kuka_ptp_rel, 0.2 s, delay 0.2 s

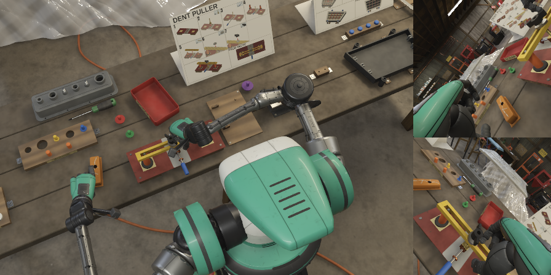R joints 105 14 -93 110 63 -81 84, 408 110 170, -1 -1 -100, 96 27 -2, 19, tips 15 23 124, 15 71 125, 6 44 74, -10 40 66, -21 39 59. L joints 84 122 -88 126 111 -24 -37, 392 448 159, 40 5 -92, -85 39 -35, 30, tips 16 -16 107, 16 -78 108, 6 -44 74, -10 -41 66, -21 -39 60. Torso joints 292. Base. Camera -242 297 1519, 42 -18 -89, -41 -91 0

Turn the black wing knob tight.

R: PTP_REL {A1 -1.84, A2 1.13, A3 0.30, A4 -5.40, A5 10.65, A6 7.26, A7 -24.02}
R: GRIP(18.8)
L: PTP_REL {A1 -0.24, A2 0.18, A3 0.23, A4 0.39, A5 -0.38, A6 0.14, A7 0.45}
L: GRIP(30.7)
